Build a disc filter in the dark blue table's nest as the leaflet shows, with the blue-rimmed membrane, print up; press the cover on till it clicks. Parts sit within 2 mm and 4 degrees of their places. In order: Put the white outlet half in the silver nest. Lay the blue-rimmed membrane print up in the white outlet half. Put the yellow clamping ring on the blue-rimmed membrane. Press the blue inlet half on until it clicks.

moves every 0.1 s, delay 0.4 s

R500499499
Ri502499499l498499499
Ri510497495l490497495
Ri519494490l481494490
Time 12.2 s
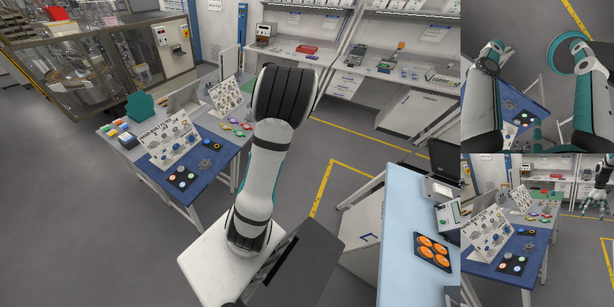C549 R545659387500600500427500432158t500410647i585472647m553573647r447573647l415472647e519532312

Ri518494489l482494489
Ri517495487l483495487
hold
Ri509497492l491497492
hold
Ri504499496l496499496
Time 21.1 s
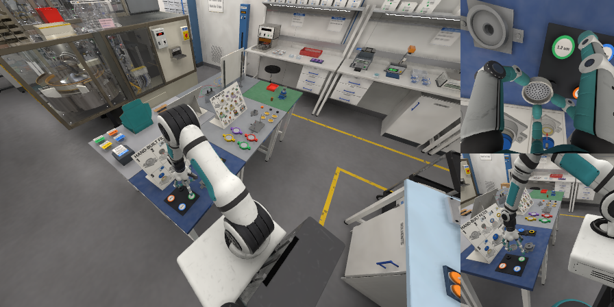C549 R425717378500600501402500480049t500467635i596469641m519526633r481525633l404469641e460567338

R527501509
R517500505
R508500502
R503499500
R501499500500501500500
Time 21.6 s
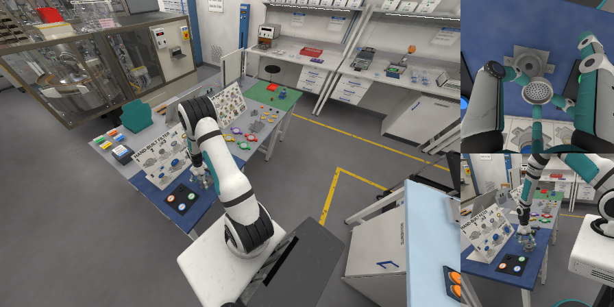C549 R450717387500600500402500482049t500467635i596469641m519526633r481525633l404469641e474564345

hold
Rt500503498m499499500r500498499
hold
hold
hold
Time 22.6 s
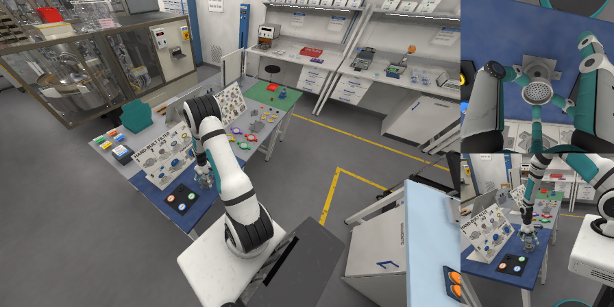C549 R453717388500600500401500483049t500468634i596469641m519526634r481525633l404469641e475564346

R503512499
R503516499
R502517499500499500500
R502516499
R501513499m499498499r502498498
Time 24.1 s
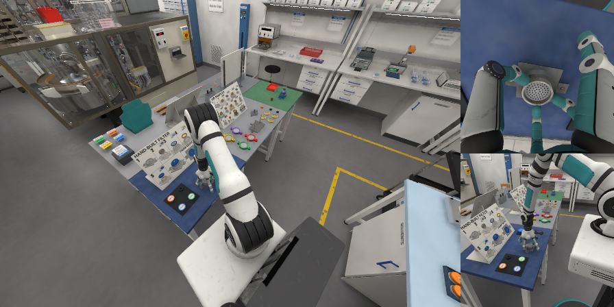C549 R454730388500600500402500482051t500467634i596469641m520527634r480526634l404469641e473574351

R501495499m501501501
R500488498t500500501i517495488m499500498r501500498l483495488
R497479494t500503497m498498497r502499497
R492474486500501500500t500503497i512496491m499499500r501500500l488496491
R484475476t500501498i505498496m499499499r501500499l495498496
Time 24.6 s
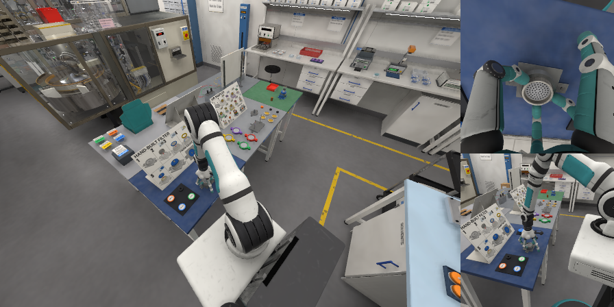C549 R454730388500600500402500482052t500466636i596469641m520527636r479527636l404469641e473574351

R477480467500501500500t500499500
R473488461500501500500t500501500i498501502m498498498r502498498l502501502
R472495459500501500500t500499500i500500499m500500499r500499499l500500499
R472498460500501500500t500501500i501500499m500499500l499500499
R472500459i503499497m500500499l497499497
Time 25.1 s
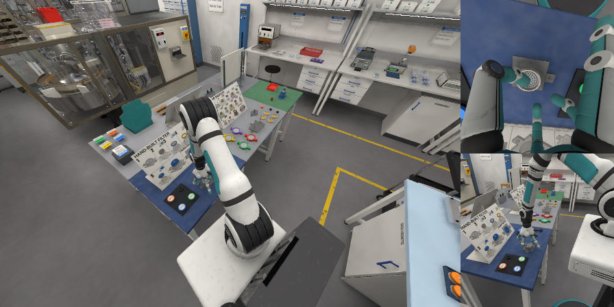C549 R448718380500600500401500483049t500468634i613463629m519526634r481526634l387463629e470562341

R472501459499502501500t500501499i503499498l497499498
R473501460t500500499i504499496l496499496
R476500465i502499498l498499498
R480500470500501500500
R486500478
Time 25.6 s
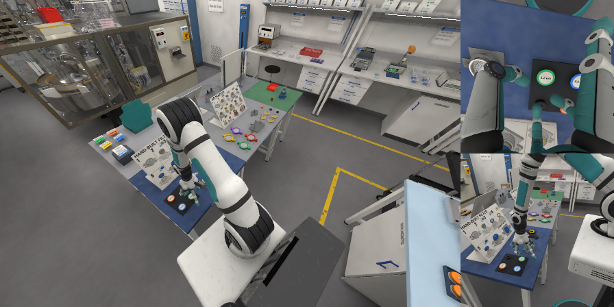C549 R434716360501600501401501485047t500468634i610464632m518525633r481525633l390464632e461560331

R491500486
R497499493
R500499498
hold
hold
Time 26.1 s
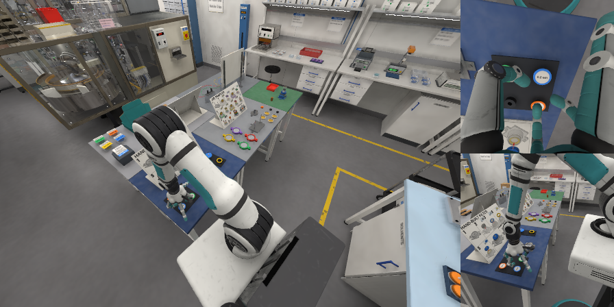C549 R421717342501600501401501488047t500469633i613463629m518525632r481525633l387463629e451560321

hold
hold
R502499500
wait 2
R502507501
R502515501499500501500
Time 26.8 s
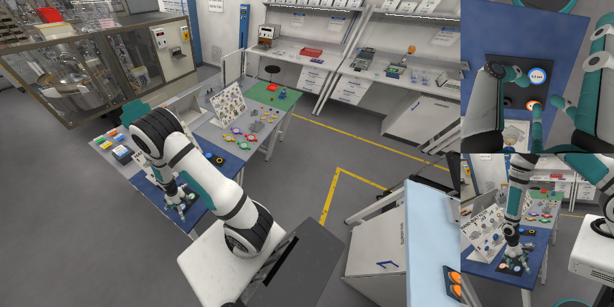C549 R420717341500600501401500488047t500469633i613463629m518525632r481525633l387463629e451560320

R502521501
R501522501
R501520500
R501515500
R502510499
R502506500t500501500m499499501r501498500
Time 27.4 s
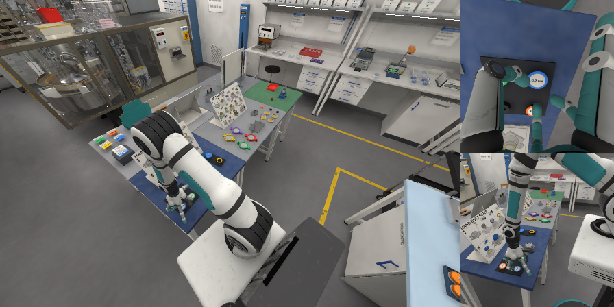C549 R420723342500600500401500488047t500469633i613463629m518525632r481525633l387463629e449564323

R501503500t500504500m498496501r503496500
R501501500t500507500m497496500
R501500500t500508500m497495500r504496500
Rm497496500r503496500
Rt500502499m499498499r501498499
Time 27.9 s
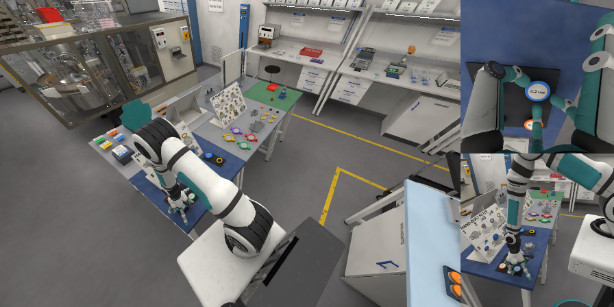C549 R421731342500600500401500488046t500469633i613463629m518525633r482524633l387463629e445571325

Rt500503497i497501503m498497497r502497497l503501503
R501500500i495502504l505502504
R501495500i495502505r502498498l505502505
R502488501i496502504m498498498l504502504
R506478505500501500500i494502504l506502504
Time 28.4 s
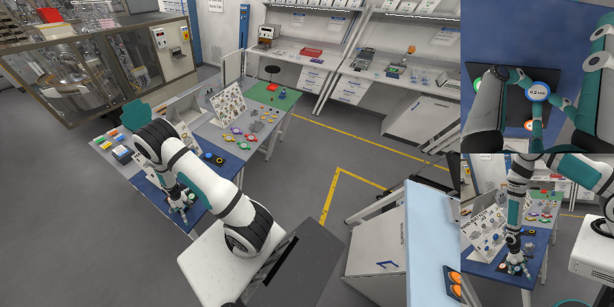C549 R420731342500600500401500488038t500474634i613463629m516522634r484522634l387463629e445571325

R511472512500502500500i497501502l503501502
R517472522500503500500
R523477531500504500500
R527487537500504500500
R529496540500504500500
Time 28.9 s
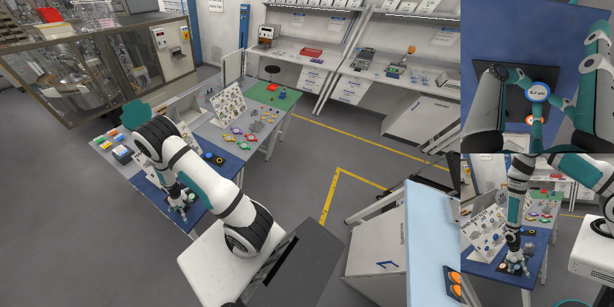C549 R421727343500600500401500488038t500474633i606466635m516522633r484522633l394466635e448567324

R531500541500504500500
R531500541500503500500
R531500540501503499500
R530499540501504499500
R527498536500504500500
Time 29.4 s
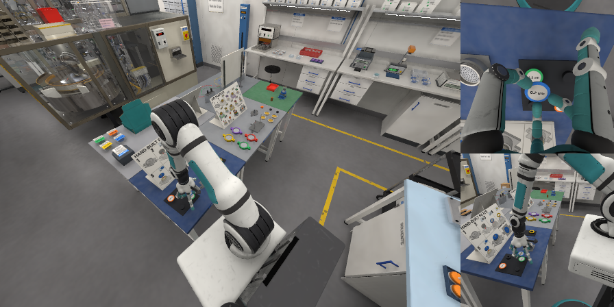C549 R433717359499600500400499495038t500474633i601468639m516522633r484522633l399468639e460560332

R523498531500503500500
R517498522
R511499514501501500500
R506499506
hold
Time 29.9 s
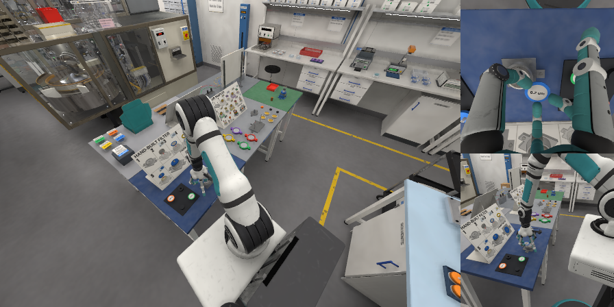C549 R450717382499600499400499502038t500474633i601468639m516522633r484522633l399468639e474563344

hold
hold
hold
Rm499498499
R500499499
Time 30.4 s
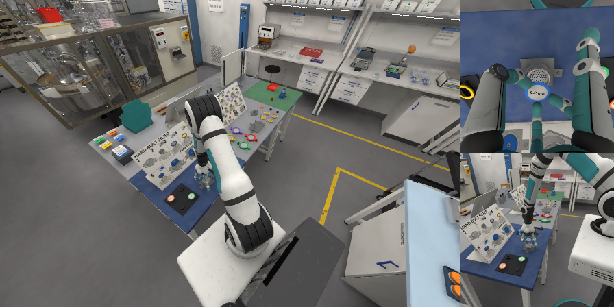C549 R454717388499600500400499504038t500474633i601468639m516522633r484522633l399468639e476564346

hold
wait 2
R501504499500500499500
R501509499
R501513499
R501514499
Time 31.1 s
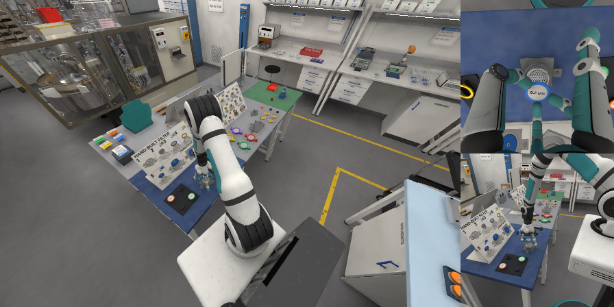C549 R454717388499600500400499503038t500474633i601468639m516522633r484522633l399468639e476564346

R501513499
R501512499
R501509499
R501506499t500502499i504499497r501498499l496499497
R501503500t500501500i501499499m500499500r500499500l499499499
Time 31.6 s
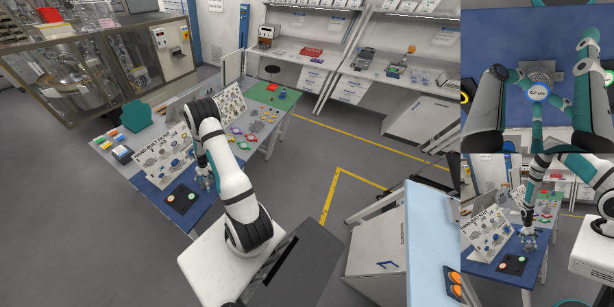C549 R454722388500600500400500503038t500474633i601468639m516522633r484522633l399468639e474568348

R501502499t500499500i501500500m500501500r500501500l499500500
R501501499m501501500
Rt500498500i501500499r499501500l499500499
Rt500496500i506498495m502502500r498502500l494498495
Ri509497493l491497493
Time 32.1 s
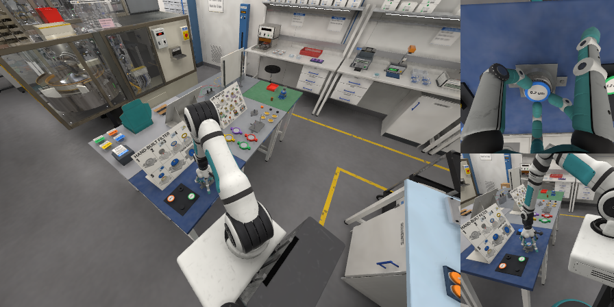C549 R454727388500600500400500503039t500474633i600468640m516522633r484522633l400468640e473572350

Ri509497492m501501500l491497492
Ri507497494l493497494
R501498500t500498500m501502500r499502500
R501493500
R501488501i502499498l498499498
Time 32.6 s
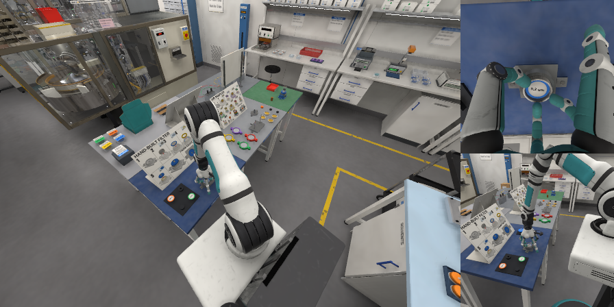C549 R454728387500600500400500503044t500470633i605466636m518524633r482524633l395466636e473572350

R504481507500501500500
R508476516500503500500i501500499l499500499
R514480529500504500500
R519487539500504500500
R521494545500504500500
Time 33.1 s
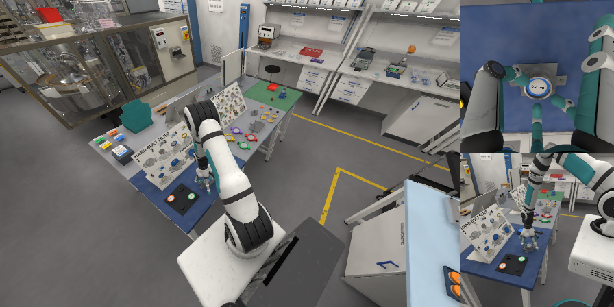C549 R454724388500600500400500504049t500467633i612463630m519526633r481526633l388463630e475569349

R521498546500505500500i502499498l498499498
R522500547500505500500
R522500546501504500500
R520500541501503500500i501500499l499500499
R517499535501503500500
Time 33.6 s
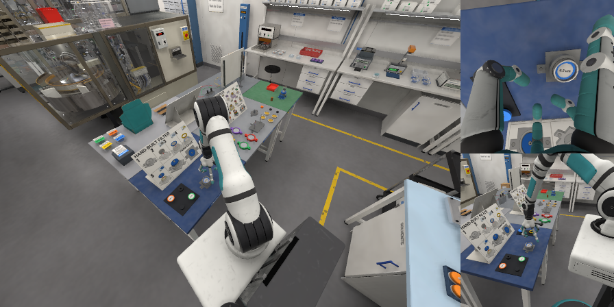C549 R462717405500600500401500510049t500467633i611464631m519526633r481526633l389464631e482569352

R512499525500503500500
R507499516
R504499508
hold
hold
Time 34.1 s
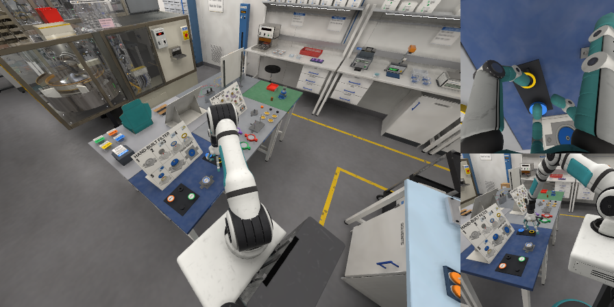C549 R473717428500600500402500518049t500467633i612464630m519526633r481526633l388464630e489580360

hold
hold
R500507498501500500500
R500515498
R500520498
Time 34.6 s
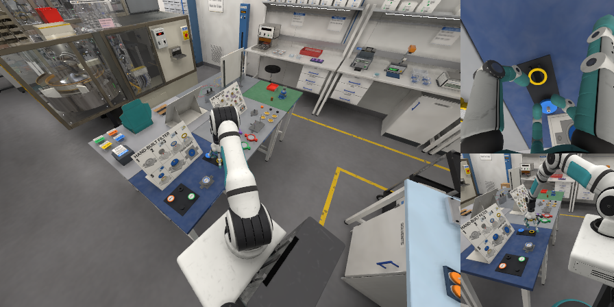C549 R475717433500600499402500519049t500467633i611464631m519526633r481526633l389464631e491583362

R500521499
R500519499501500500500
R501515499
R501510498
R500506499t500502500m499498500r501499500
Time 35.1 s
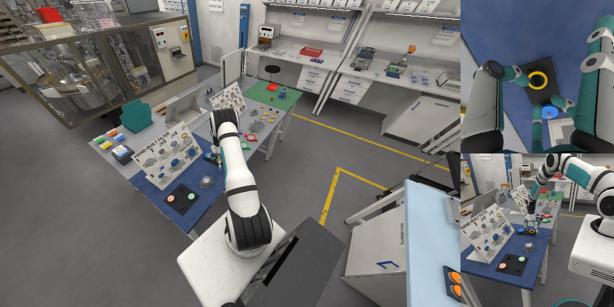C549 R475723432500600500402500519049t500467633i611464631m519526633r481526633l389464631e490587363

R500503499t500505500m497495500r503496500
R500502499t500508500m495493500r505493500
Rt500508500m497496500r503495500
Rt500503499
Rt500504498i501500499m499498498r501498498l499500499
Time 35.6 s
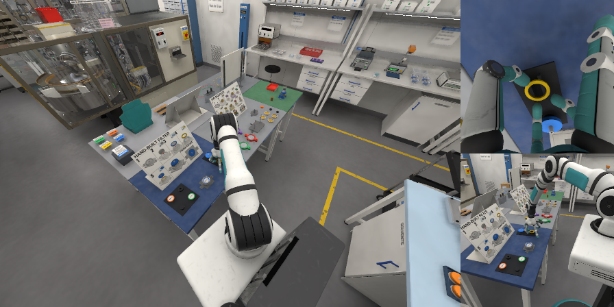C549 R475731432500600501402500519047t500468633i611464631m518526633r482526633l389464631e490593365

Rt500504497i498501502m498497498r502497497l502501502
R501499498i497501503m498498498l503501503
R501494498i497501503l503501503
R500487498i497501502l503501502
R497477491500501500500
R493471483500502500500t500503498r502498498
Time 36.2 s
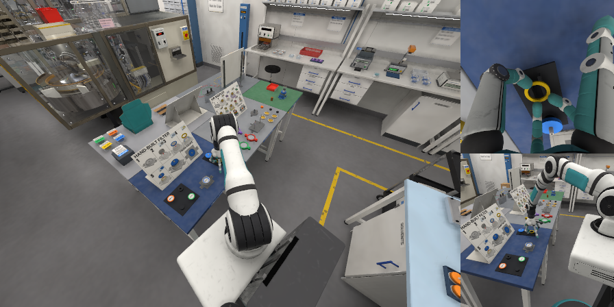C549 R475731433500600501402500519038t500473633i610464632m516522633r484522633l390464632e490593365

R487471471500504500500i502499498l498499498
R483476461500505500500
R480485455500504500500r502498499
R479494453499504500500t500504498
R478499452499505500500i504499497l496499497
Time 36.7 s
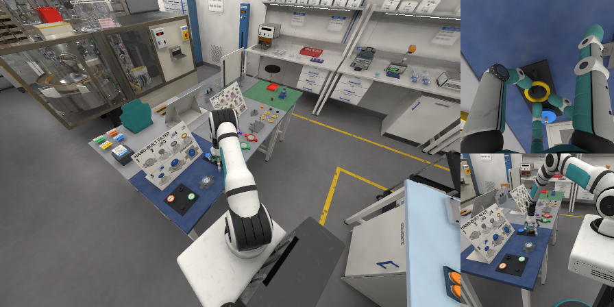C549 R473723429500600501402500520038t500474633i603467638m516522633r484522633l397467638e489584361

R479500452499504500500
R481501456500504500500i503499497l497499497
R484501463500503500500
R489500473499502500500
R493500482499502500500
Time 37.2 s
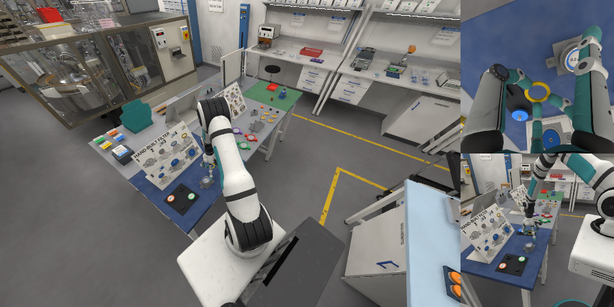C549 R461716403500600501405500530039t500474633i603467638m516523633r484523633l397467638e480567350

R497500491
hold
hold
hold
hold
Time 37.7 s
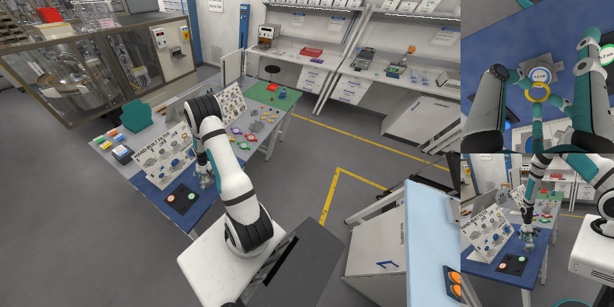C549 R454717388501600501406501534039t500474633i601467639m516523633r484523633l399467639e475564346

R501504499500500501500
R501509499
R502512499
R501514500
R501514500
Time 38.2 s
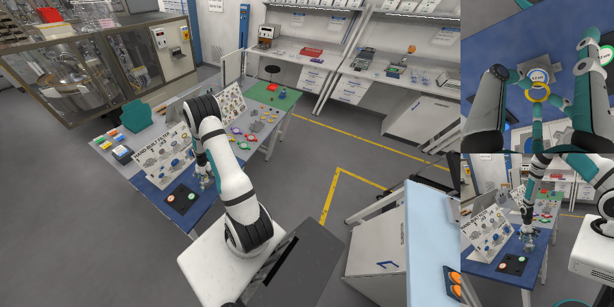C549 R454717388501600501406500534039t500474633i601467639m516523633r484523633l399467639e475564345

R501513499
R501509499
R501506499t500503499i504499497m499498499r502498499l496499497
R501503500t500501500i501500499m500499500r501499500l499500499
Rt500499500i501500500m500501500r500501500l499500500
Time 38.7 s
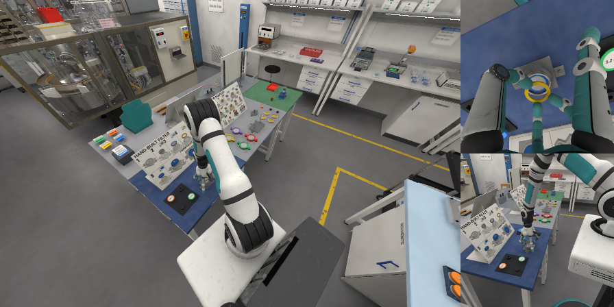C549 R454725387500600500406500534039t500474633i601467639m516523633r484523633l399467639e474570349

R501500499m500501500r499501500
Rt500498500m501501500
Rt500496500i506498495m502502500r498502500l494498495
Ri508497493l492497493
Rt500498499i509497493r499501499l491497493
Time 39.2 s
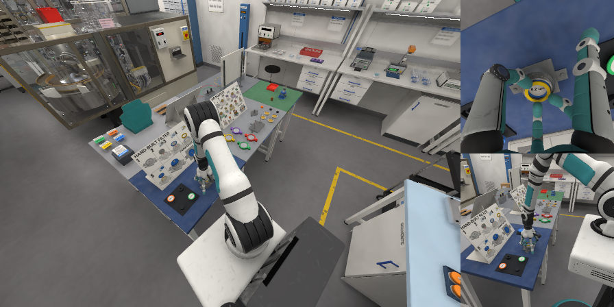C549 R454727388500600501406500534039t500474634i600468640m516523633r484523633l400468640e473572350

Ri507498494l493498494
Ri504498496m500500499
R501494500i503499498l498499498
R500488501m499498500r501499500l498499498
R500481507t500503500m497495500r503496500
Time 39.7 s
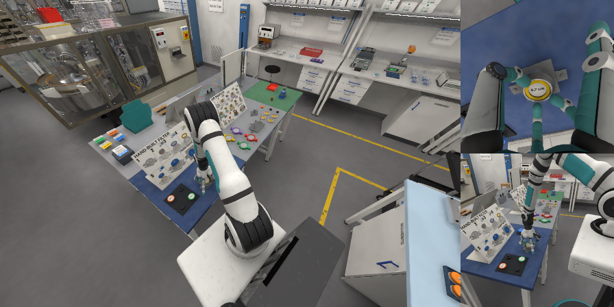C549 R454727387500600501406500534045t500470633i608465633m518525633r482525633l392465633e473572350

R500477516500501500500t500507500m495493500r505493500
R500479529499502500500t500509500m494491500r506491500
R500485540499502500500t500508500m497496500r503496500
R500493547500502500500t500504500m497496500r503496500
R500497549500503500500t500504500r502497500
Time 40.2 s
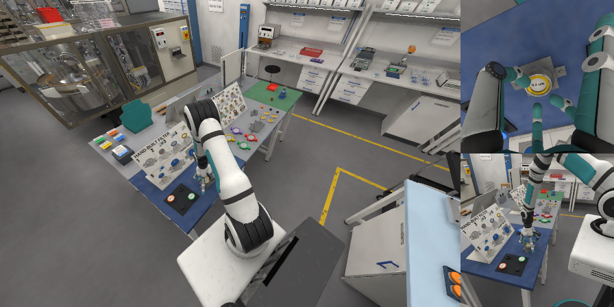C549 R454723389500600501406500534042t500470633i612464630m517523633r483524632l388464629e474569349

R500499549500503500500t500501499m499498499r501498499l501500501
R499500548501502501500t500502498i498500501m498497498r501498498l505502505
R499500548501502501500t500500499i501499498m500499500r500499500l500500501
R500500548501503500500t500502499i501500499m499499499r501499499l501500501
R500500543i501500499r501499500l502500501
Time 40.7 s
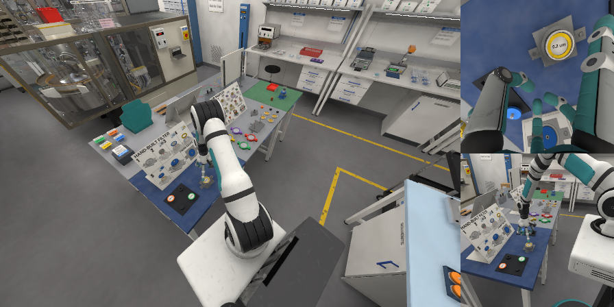C549 R454716410500600500408500538022t500481633i611464631m511515633r489516633l387463629e478573353

R500500536501502500500i499501501m499499499l504501503
R499500526l504501503
R500500516i499500500l506502505
R500499507t500498502i507497493m501501501r500501501l495499496
Rt500500501i507498494m500499500r501499499l496499497
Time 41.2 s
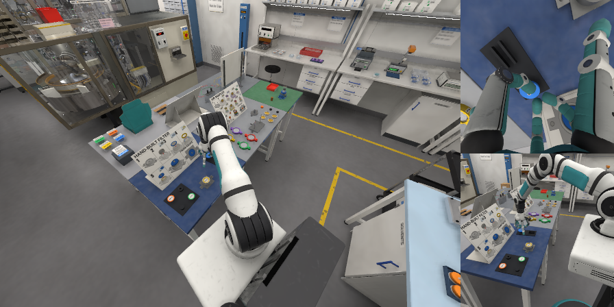C549 R453717436500600500409500542018t500483631i608465634m510513632r490514631l390464632e480591361

Rt500501500i505499496r501499499l501500500
Rt500500501i506498495m500501501r499500501l497499497
Ri504499496
R501504499r499501501
R501510499500501500500i504499496
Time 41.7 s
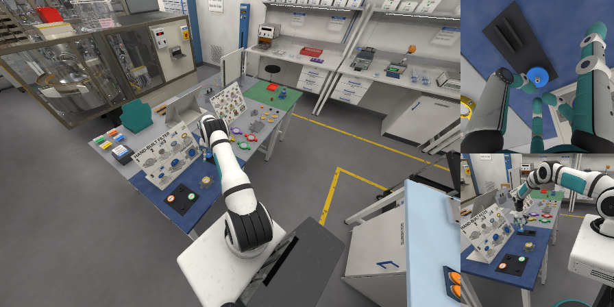C549 R453717445500600500410500543017t500483632i607465635m510513632r491513632l390464632e481599363

R501514498i504499496
R500515498i504498496
R500515499
R500513499
R501510498i504499496
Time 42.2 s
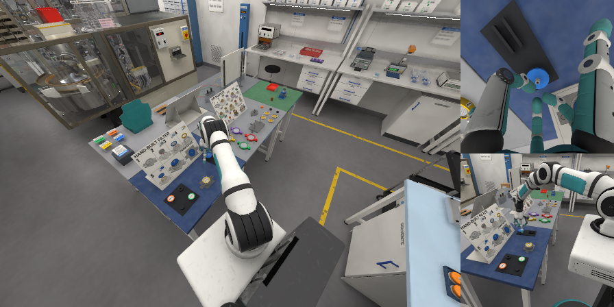C549 R453719445500600500410500544018t500483633i609465633m509513632r490514632l388463630e481601364

R501506499t500502500i503499497m499499500r501499500
R501503499t500505500m497496500r503496500
R500501499t500505500
R500500499t500505500m497496500r503496500
Rt500505500m497496500r503496500
